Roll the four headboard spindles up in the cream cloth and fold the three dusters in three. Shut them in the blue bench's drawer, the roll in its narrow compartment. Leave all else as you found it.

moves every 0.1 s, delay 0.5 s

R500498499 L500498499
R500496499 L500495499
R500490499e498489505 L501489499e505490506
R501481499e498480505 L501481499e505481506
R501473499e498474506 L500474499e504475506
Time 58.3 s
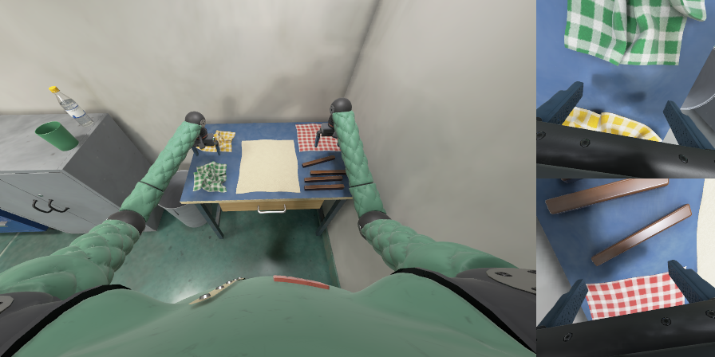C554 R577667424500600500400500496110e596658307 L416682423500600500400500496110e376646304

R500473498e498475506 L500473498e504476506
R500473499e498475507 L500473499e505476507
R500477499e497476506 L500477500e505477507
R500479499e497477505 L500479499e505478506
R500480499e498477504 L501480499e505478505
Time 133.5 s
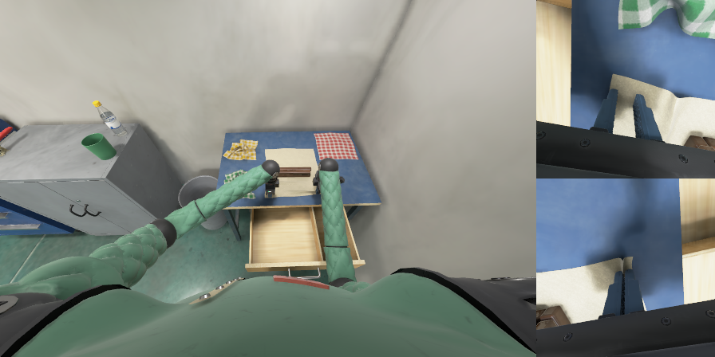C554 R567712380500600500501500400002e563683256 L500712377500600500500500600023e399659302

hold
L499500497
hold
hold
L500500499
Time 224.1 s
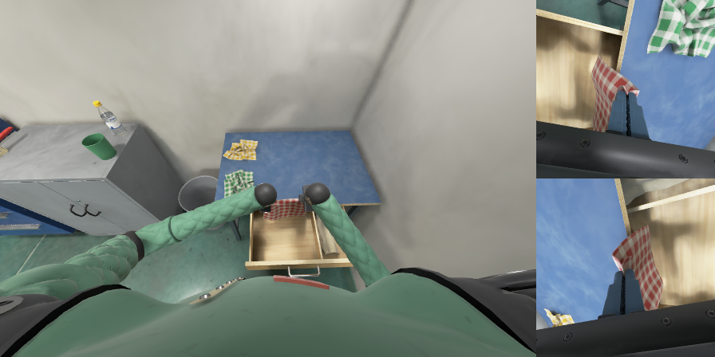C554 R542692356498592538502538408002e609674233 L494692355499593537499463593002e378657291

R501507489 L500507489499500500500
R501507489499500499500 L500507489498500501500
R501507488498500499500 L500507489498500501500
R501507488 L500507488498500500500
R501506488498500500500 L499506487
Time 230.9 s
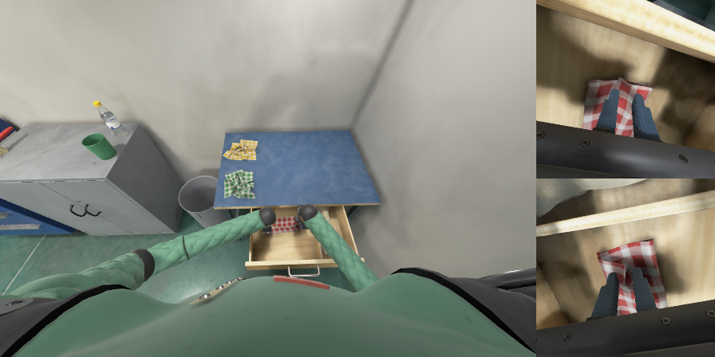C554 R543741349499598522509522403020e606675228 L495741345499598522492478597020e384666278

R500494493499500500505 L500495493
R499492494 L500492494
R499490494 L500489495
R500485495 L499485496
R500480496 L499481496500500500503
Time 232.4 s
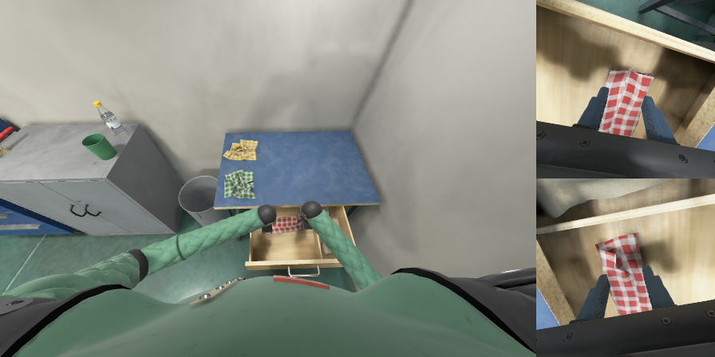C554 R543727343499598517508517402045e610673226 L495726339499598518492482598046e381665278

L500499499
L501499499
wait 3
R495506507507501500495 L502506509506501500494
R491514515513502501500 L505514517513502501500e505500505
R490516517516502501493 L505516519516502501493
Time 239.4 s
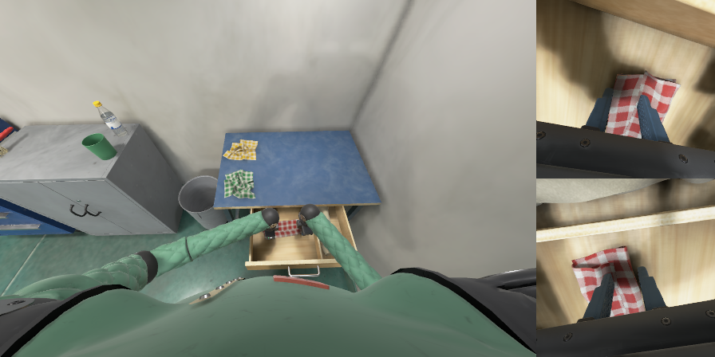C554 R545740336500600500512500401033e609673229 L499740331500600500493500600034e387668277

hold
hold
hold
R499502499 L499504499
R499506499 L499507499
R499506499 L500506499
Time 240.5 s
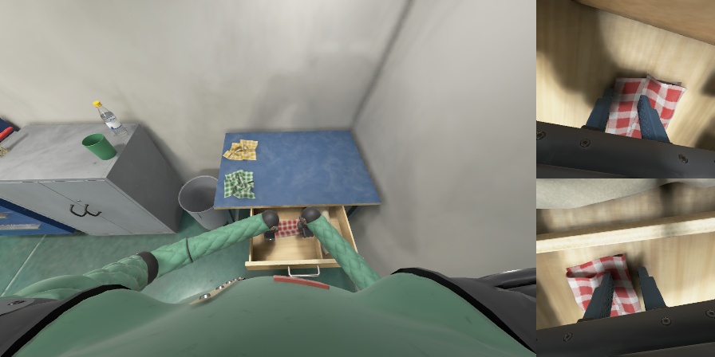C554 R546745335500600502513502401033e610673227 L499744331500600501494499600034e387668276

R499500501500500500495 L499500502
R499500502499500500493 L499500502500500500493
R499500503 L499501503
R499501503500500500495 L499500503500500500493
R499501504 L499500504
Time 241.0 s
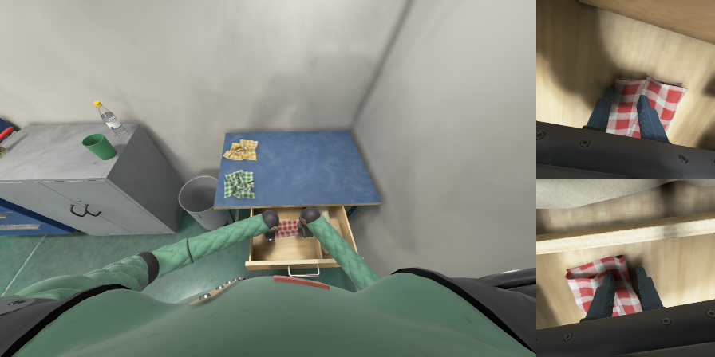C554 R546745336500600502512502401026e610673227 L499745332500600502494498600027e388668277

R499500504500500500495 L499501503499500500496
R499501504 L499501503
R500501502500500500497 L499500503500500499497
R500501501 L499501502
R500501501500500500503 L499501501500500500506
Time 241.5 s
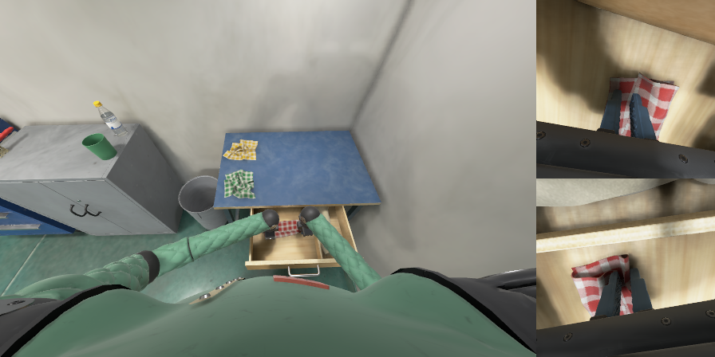C554 R546745337500600502512502401014e610673229 L499745333500600502494498600013e388668278

hold
hold
R500501499500500500497 L499501499500500500497
hold
hold
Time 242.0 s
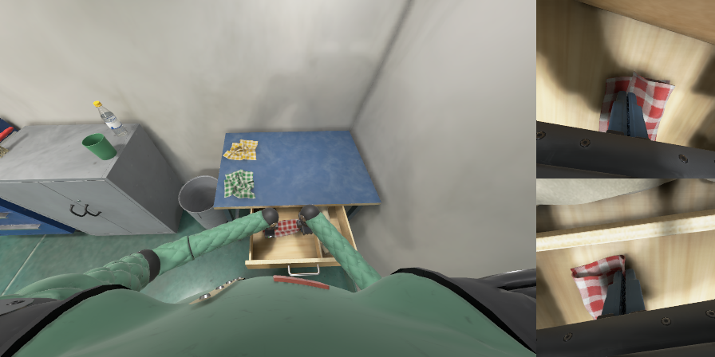C554 R545745339500600502513502401003e609674230 L499745335500600501494499600001e388668278

hold
hold
hold
hold
hold
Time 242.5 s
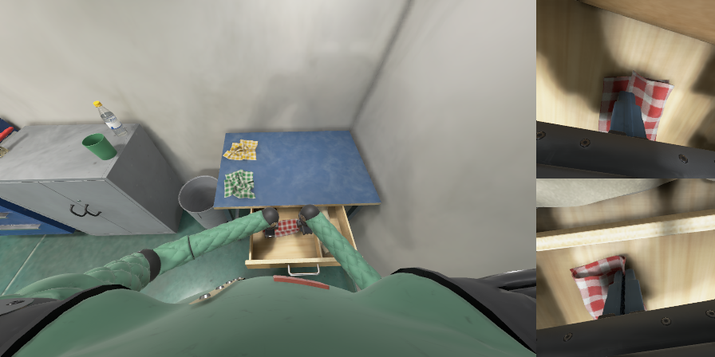C554 R545745339500600502513502401002e609674231 L499745335500600501494499600000e389668279

hold
hold
hold
hold
hold
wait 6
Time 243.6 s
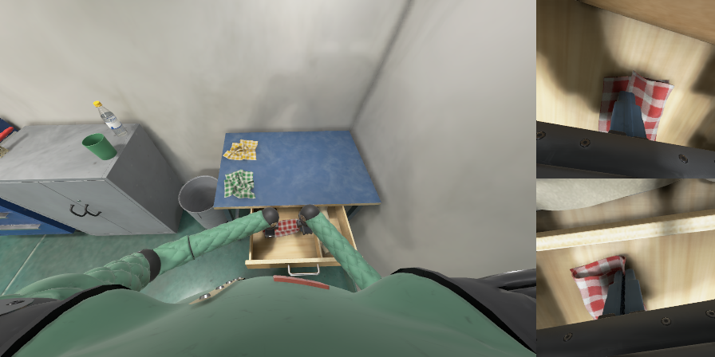C554 R545745339500600502513502401002e609674231 L499745335500600501494499600000e389668279

hold
hold
hold
hold
hold
hold
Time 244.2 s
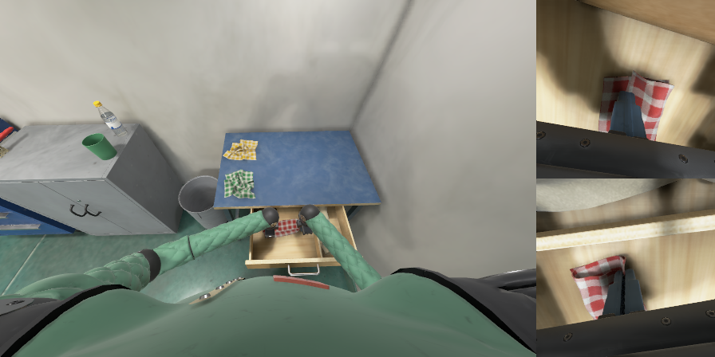C554 R545745339500600502513502401002e609674231 L499745335500600501494499600000e389668279

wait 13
L499496499501500500500
L499492498501500500515
L499493497
L500496496500500500530
L500498494
L500499492
hold
hold
L500499499
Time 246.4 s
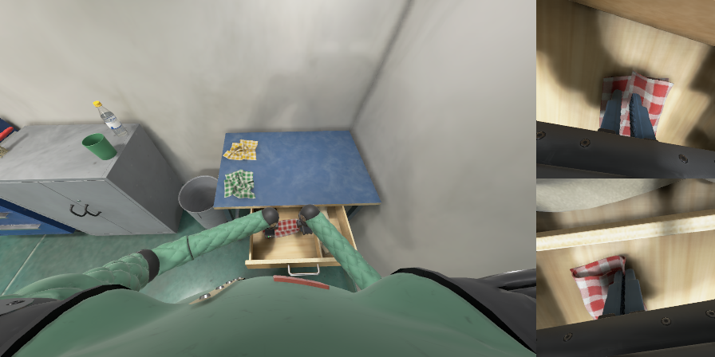C554 R545745339500600502513502401002e609674230 L499743335500600502494498600023e388667278

L500499499
hold
hold
hold
hold
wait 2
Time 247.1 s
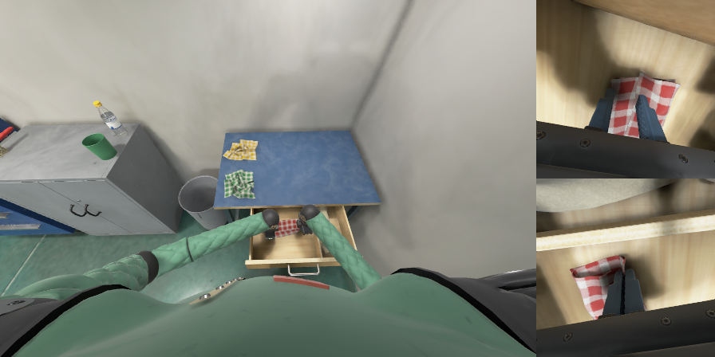C554 R545745339499600502513502401002e609674230 L499743332500600502494498600030e387668277

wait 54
L500502498
L500506497501500500500
L500506497
L500503498
hold
L500501499500500500495
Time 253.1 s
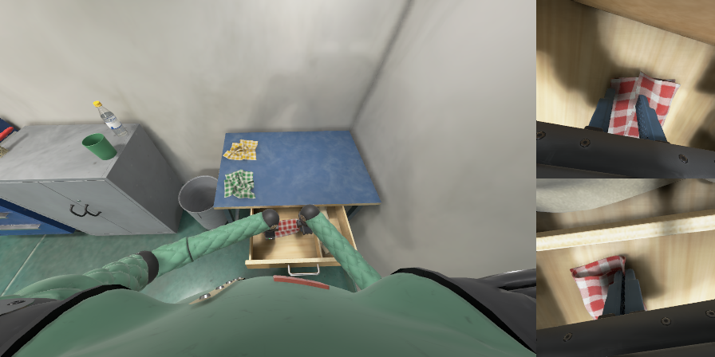C554 R545745339499600502513502401002e609674230 L499743332500600502494498600030e387668277

hold
L500501500500500499495
L499501501501500499500
L499501502501500500495
L499501502
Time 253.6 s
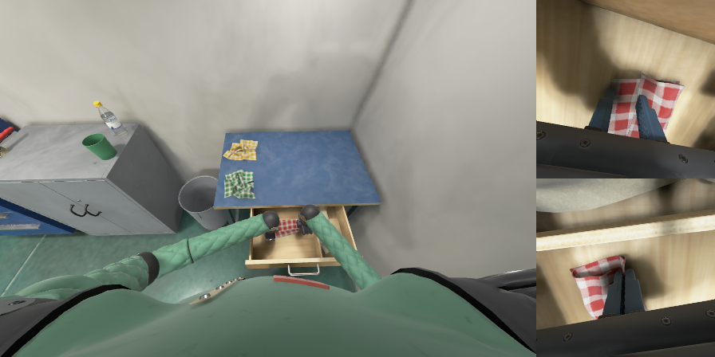C554 R545745339500600502513502401002e609674231 L499745332499600503494497600030e388668277

L499501503500501500496
L499501503
L499501502501500500497
L500501502
L500501502500500499497
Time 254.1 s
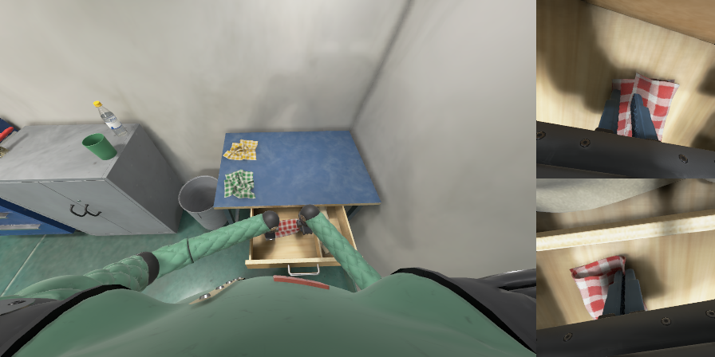C554 R545745339499600502513502401002e609674231 L499745333500600504494496600016e388668277

L499501502500500499500
L499501500501500500505
L499501500501500500497
hold
L499501499500500500497
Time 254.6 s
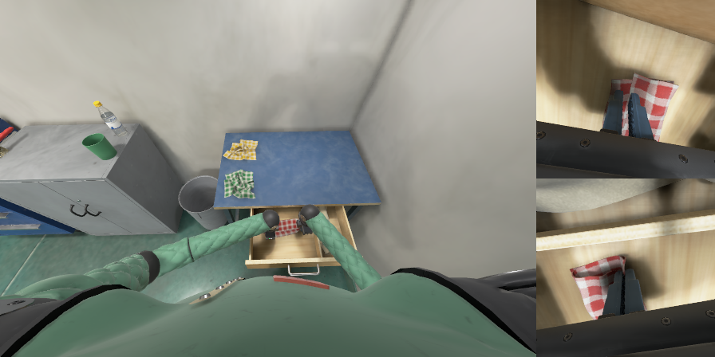C554 R545745339500600502513502401002e609674231 L499745334499600505495495600003e388668278

hold
hold
hold
hold
hold
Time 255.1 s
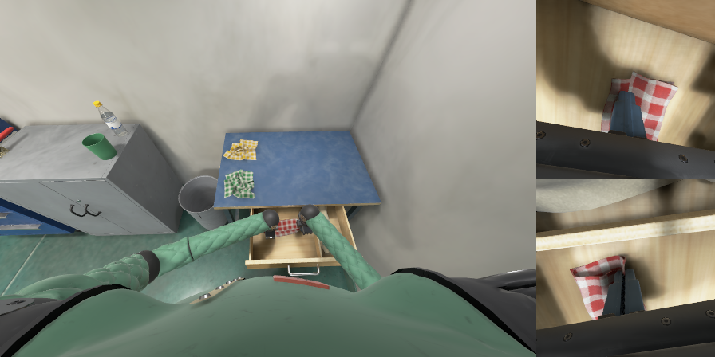C554 R545745339499600502513502401002e609674231 L499745335500600505494495600000e388668278

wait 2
R500498499 L499497499
R500496498500500499510 L499493499499500500509
R500496497500500499508 L500492498
R500497495500500500514 L500495497499500499509
R500497493 L500497496
R500498492500500500519 L499498495500500500509
R500498493 L499498496
R500497495 L499498497
R498494497501500500500e497501498
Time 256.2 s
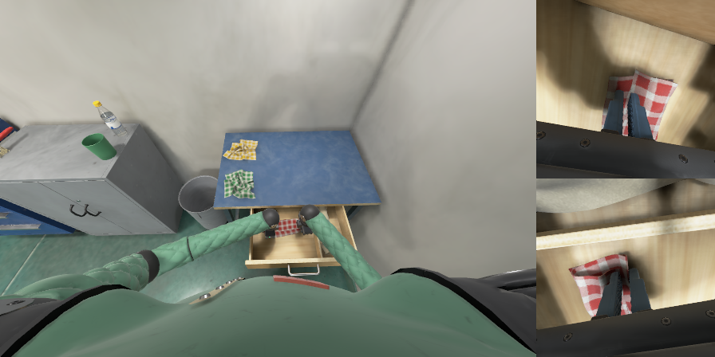C554 R545744338500600502513502401012e609674230 L499743334500600504495496600017e388668278

R497491498502500500500 L500499499
R497492499
hold
hold
hold
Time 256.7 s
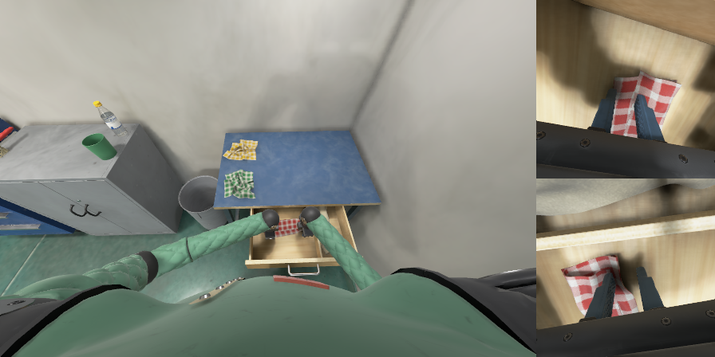C554 R546743336500600502513502401030e611673228 L499742333500600504494496600026e387668277

R489499507501500500495 L500499502500499500504
R481500515 L501499504500498500500
R484503512501500500500 L501501504
R494506504 L500504501
R499508499 L499506499
R500507499 L499506498
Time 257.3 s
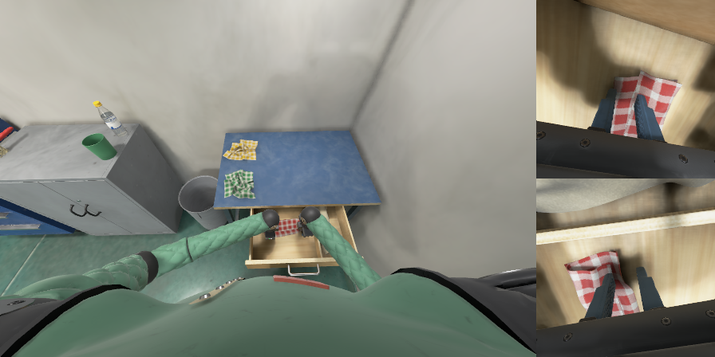C554 R545741335500600504513504401030e610673226 L499742333500600504494496600026e387668277

R500504499
R500501499500500500497 L500500500500500500497
R500500500
R499500500501500500505 L500500500501500500494
R499500500 L499500501
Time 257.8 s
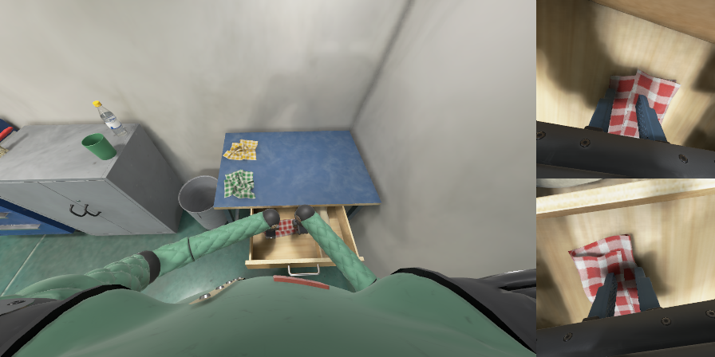C554 R540744340500600505513505401025e606675230 L500744334500600504493496600030e389668277

R500500500501500500497 L499500501501500500497
R500500501 L499500502
R500500501500500500497 L499500502501500500497
hold
R500500501501500500500 L499500501501500499496
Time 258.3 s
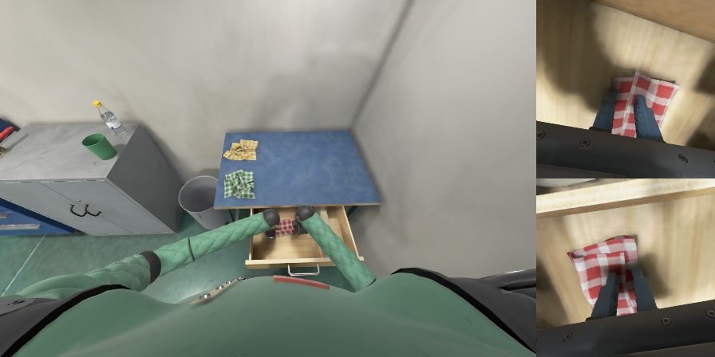C554 R540745340500600505513505401020e606675231 L500745335500600504493496600024e389668277

L499500502
R499500501501500500497 L499500502502500500497
hold
R500500500501500500500 L500500501
R500500500 L499500501501500500500
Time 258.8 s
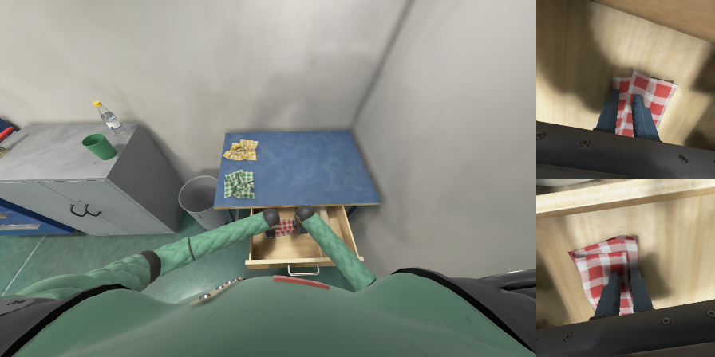C554 R540745341499600506513506401015e606675231 L500745336499600505493495600019e389668278

L499500500
hold
hold
R500494499501500499497 L499495499
R500489500502500499509 L499490499501500500500
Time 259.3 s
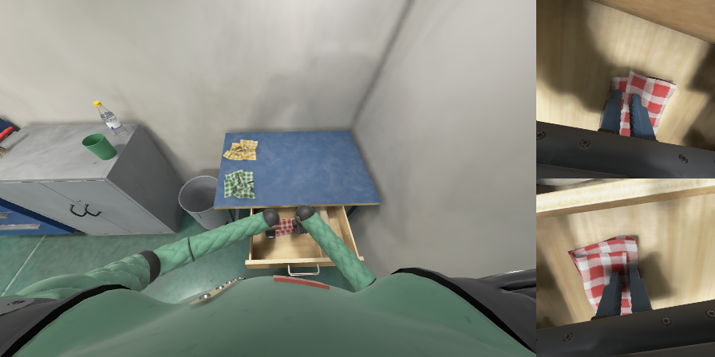C554 R540745341499600507513507401012e606675231 L500745337500600507493493599012e389668278

R499490501507501501490e500500491 L500490501507501500500
R498493502513502502503e500499482 L501493503513501501500
R497496502516502501500e500497478 L502495503516501501500
R497495503517502501500e500497478 L502495503517501501500
R496496503517502502500 L503497503517501501500
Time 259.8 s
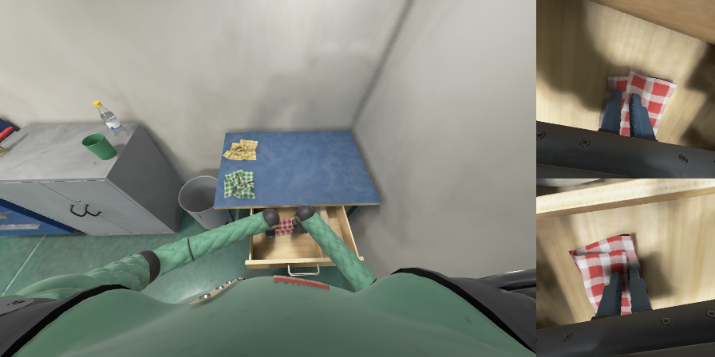C554 R540744341500600508513508401009e606675231 L500744337500600508493492599012e389668277

R496496503517502502500 L503497504517500501500
R496496504518503502500 L503496504517501501500
R497496503518503502500 L503496503517501501500e501501495
R498496502517502501500 L502496503517501501500e501501496
R498497502516502501500 L501496503516501501500
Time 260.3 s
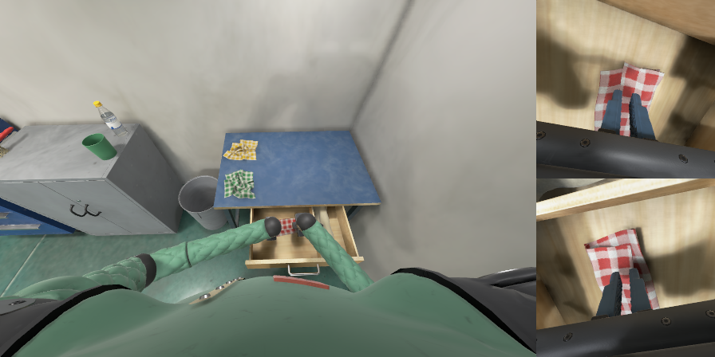C554 R539741343498595532509532406012e607674221 L501741338499595532495468595012e386668275

R498500501510501501500 L500499501510500501500
R499502500 L500503500504500500500
R500506500 L500507500
R500508500 L499509500
R500505499
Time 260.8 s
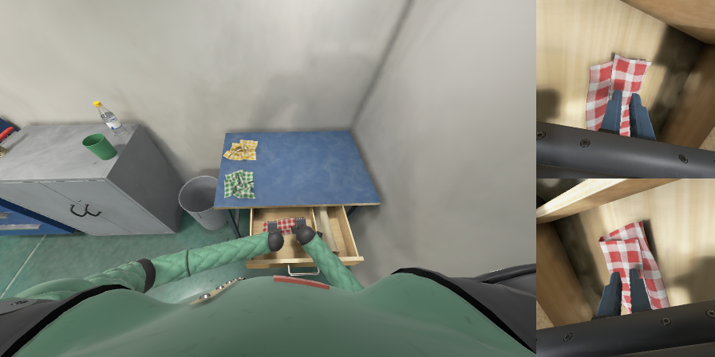C554 R537740345497580559504559420012e604672208 L502740341498581559497441580012e386669271

hold
hold
L500500499
hold
R500500500 L500499500
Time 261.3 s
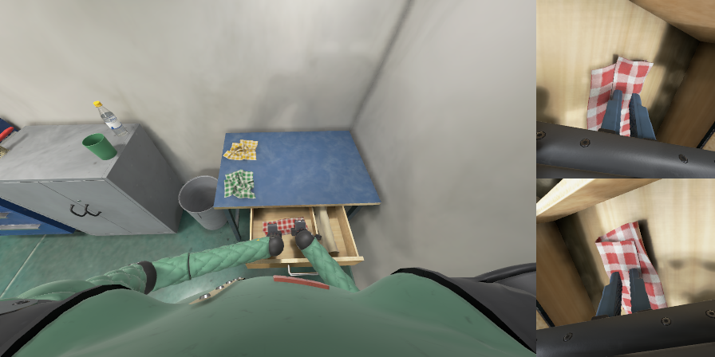C554 R537742346497577564503564423012e601673205 L502743341498577564497436577012e387670270

R500500501 L500499501
R500499502 L500499502
R499499503 L499500503
R499500504 L499500505
R499500505 L499499505
R500499505 L499499506
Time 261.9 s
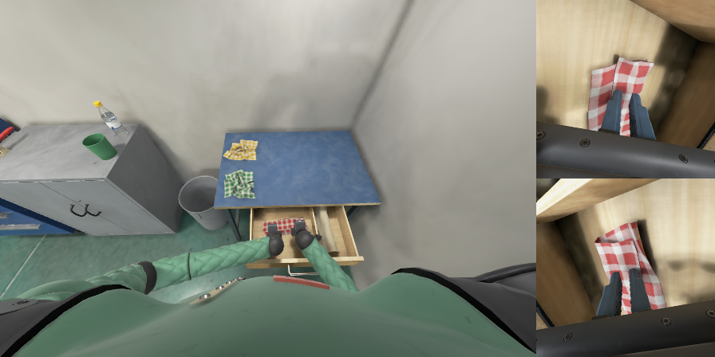C554 R537743346497577564503564423012e601673205 L503742342498577564497436577012e387670270

R500499506 L500499507
R500499507 L500499508
R499499508 L499499509
R499500510 L499499511
R499500510 L500499512
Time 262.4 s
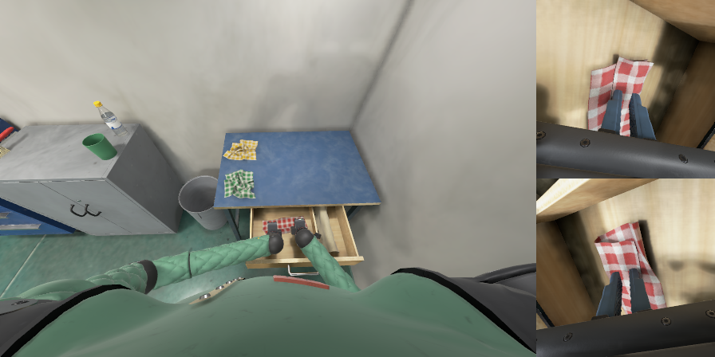C554 R537742348497577564503564423012e601673207 L502743344498577564497436577012e388670271

R500499511 L500500513
R500499513 L499500514e503497512
R499499514 L499499515
R499500514 L499499517
R499499515 L499499518
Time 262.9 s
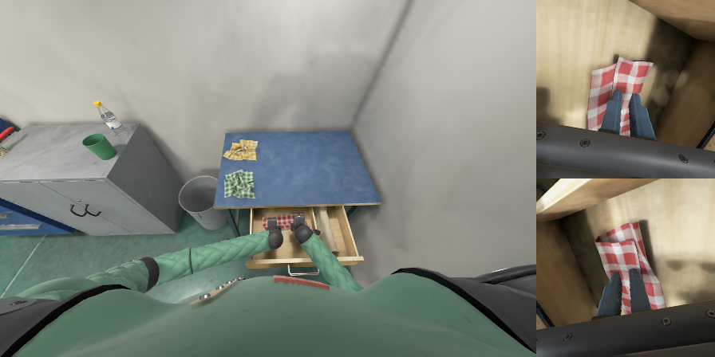C554 R537742353497577564503564423012e600674211 L502742349498577564497436577012e388670273

R499499515 L499500517
R499500509 L499499511
R500499503
hold
hold
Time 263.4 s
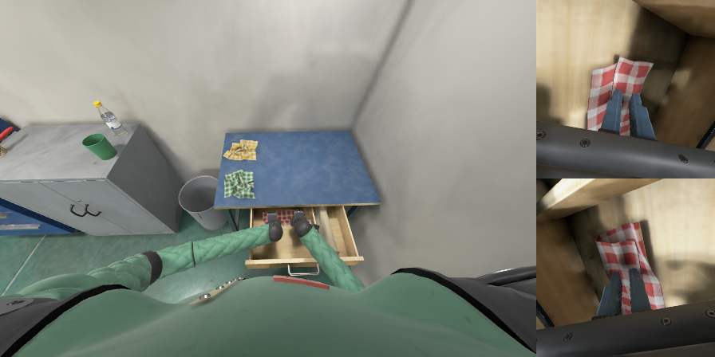C554 R537742360497577564503564423012e600676216 L502742357498577564497436577012e390669278

hold
R500497499 L500497499
R500495498 L500495498
R500492496 L500492496
R499489495500500500506e498500496 L500489495500500500506
R500486492497501500500e501500499 L499487492496500500500
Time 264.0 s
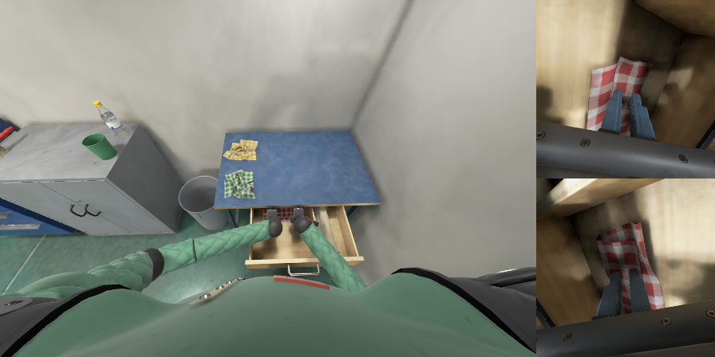C554 R537742363497577564503564423012e600676220 L502742361498577564497436577012e391668280

R501485488493501500512e505499503 L498486488493501501512
R503483484491501500500e509497503 L498483485491502501500
R504480481491501500506 L499480481490501500506
R505476477490502500500 L498476477490501500500
R504476476491502501500 L497476476491501500500
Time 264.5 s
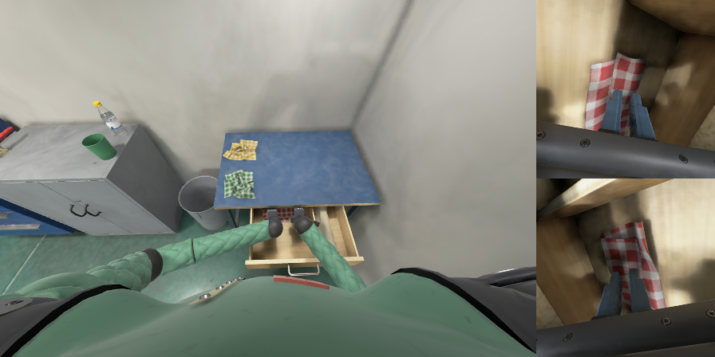C554 R537739361497577563503563423017e600676218 L502739359498577563497436577015e390668279

R503483483494501501500 L497483484
hold
hold
hold
hold
